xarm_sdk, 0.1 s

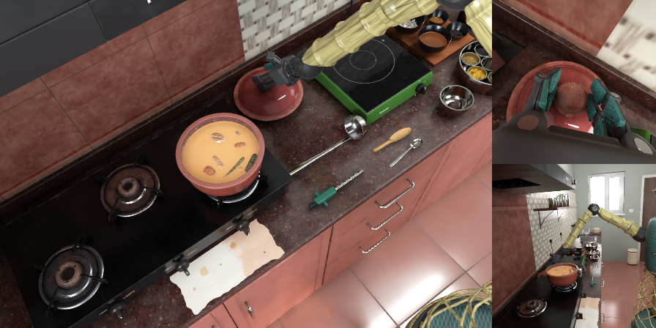R 882 -663 101, 65 -33 -68, -46 -89 -1, 54. Camera 652 305 1214, 18 -48 -86, -98 -19 -10
arm.set_servo_cartesian([882.4, -662.9, 101.3, -179.3, -46.8, -28.1])
arm.set_gripper_position(414)

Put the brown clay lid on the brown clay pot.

arm.set_servo_cartesian([879.5, -656.8, 152.5, -179.4, -47.2, -27.8])
arm.set_gripper_position(339)
